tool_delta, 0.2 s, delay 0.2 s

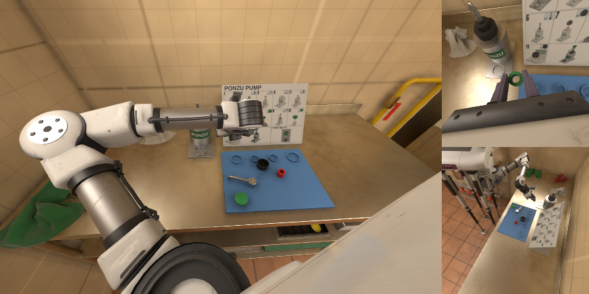R 18 353 451, -22 72 66, 95 1 31, 29. Base. Head -24 44. Camera 1419, 0 70 72, 100 0 0

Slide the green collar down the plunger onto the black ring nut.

R597465530492500508495 B500500500 E500500
